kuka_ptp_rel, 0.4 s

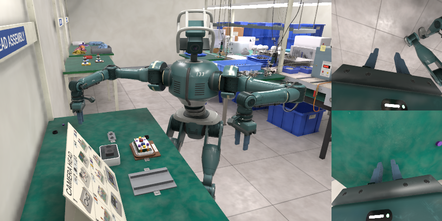R joints 96 95 -100 91 -91 87 -119, 341 -579 862, -1 0 -100, 90 43 -1, 24. L joints 92 73 -89 120 -89 93 0, 378 319 897, -1 1 -100, -73 -69 0, 45. Torso joints 316. Base. Camera 1410 350 1434, -87 -33 -36, -35 94 0

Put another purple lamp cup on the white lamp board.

R: PTP_REL {A1 -3.27, A2 -3.95, A3 0.97, A4 -23.53, A5 3.02, A6 -2.16, A7 -20.22}
